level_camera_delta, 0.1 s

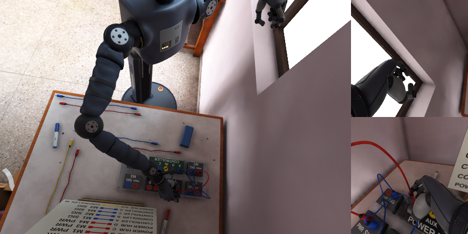R 173 970 -15, 70 71 6, 7 1 -100, 0, tips 18 36 104, 19 56 107, 6 45 63, -10 43 56, -22 42 51. L 411 457 544, 31 87 -39, -54 50 67, 12, tips 17 -28 106, 17 -66 108, 6 -43 74, -10 -40 66, -21 -39 60. Base. Camera 1044, 15 92 36, 99 -16 0

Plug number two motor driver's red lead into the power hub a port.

R500502500500501500500t502506499i502491495m500501499r500500500l500500499 L501500500500500500501t500500500i500500500m500500500r500500500l500500501 B500500500
